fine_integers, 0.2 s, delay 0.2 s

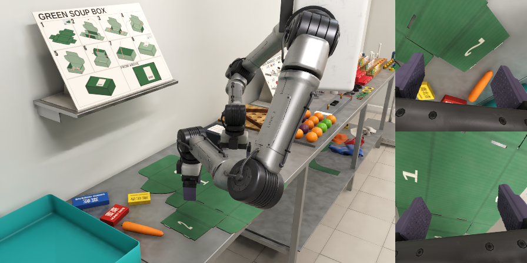R 254 -62 125, 0 -1 -100, -100 -4 0, 94. L 354 179 125, 0 0 -100, -10 100 0, 94. Base. Camera 101 1179 763, 21 -90 -39, -97 -23 0
25352,-6213,12505,22628,-21696,3,9400,35385,17914,12544,-1513,31362,6,9400,0,0,0

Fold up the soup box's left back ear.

25417,-6323,12506,22628,-21695,33,9400,35429,17802,12561,-1512,31348,-30,9400,2985,6799,-2147
